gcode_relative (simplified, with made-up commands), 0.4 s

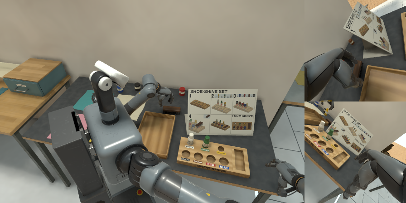R 614 -416 175, 9 15 -98, 51 84 17, 96, tips 17 -13 122, 29 106 123, 6 107 125, -18 107 121. L 449 247 176, 0 -1 -100, -100 -4 0, 50, tips 16 -13 124, 27 -80 125, 6 -80 125, -13 -40 67. Base. Camera -25 -545 994, 33 68 -66, 89 -46 -3

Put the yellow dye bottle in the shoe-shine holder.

T2 G91 G1 X-1.6 Y66.8 Z2.6 A-0.1 B-0.2 C2.4 S50.7
